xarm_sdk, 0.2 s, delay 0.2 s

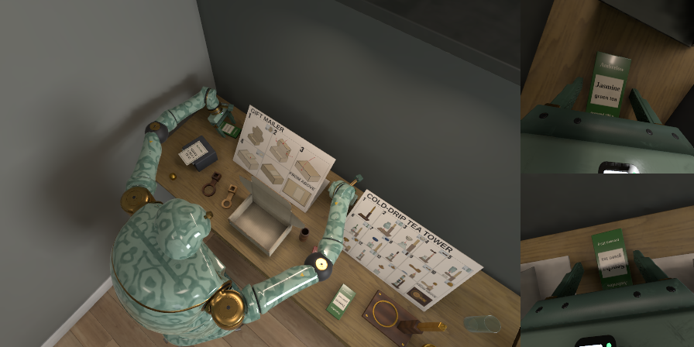R 777 -215 35, 43 7 -90, 15 -99 -1, 90. L 659 411 16, 11 -38 -92, -96 -28 1, 84. Base. Camera 181 -364 1280, 29 34 -89, 72 -70 -3
right.set_servo_cartesian([776.8, -214.8, 35.3, -179.5, -26.0, 8.6])
right.set_gripper_position(695)
left.set_servo_cartesian([658.6, 411.0, 16.1, 179.6, -23.2, -73.4])
left.set_gripper_position(649)
base.move(0.0, 0.0, 0.0)

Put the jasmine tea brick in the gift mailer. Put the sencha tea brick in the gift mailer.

right.set_servo_cartesian([776.0, -215.7, 15.9, -179.5, -26.1, 8.5])
left.set_servo_cartesian([658.5, 411.0, 15.9, 179.8, -23.3, -73.6])
